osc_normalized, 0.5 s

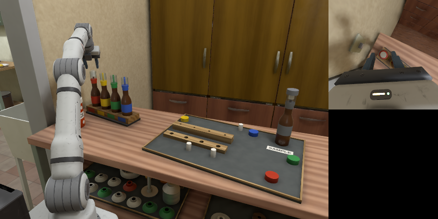R 667 370 1410, 44 28 -85, 52 -85 -1, 47. Base. Camera -334 -500 1662, 85 37 -38, 39 -92 -1

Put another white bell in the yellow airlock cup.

[-0.461, -0.444, -0.040, -0.013, 0.022, -0.112, 0.14, 0.000, 0.000, 0.000]
